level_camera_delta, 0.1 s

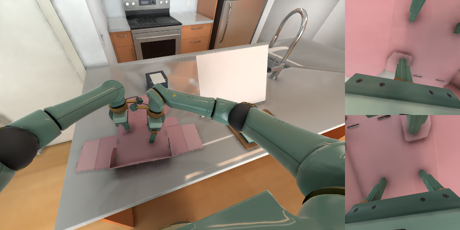R -103 504 365, -25 97 -6, -22 0 98, 90. L -216 498 389, 0 100 0, 21 0 -98, 0. Base. Camera 521, 0 73 68, 100 0 0

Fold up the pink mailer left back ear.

R500505500500499500501 L513486499500500498501 B500500500
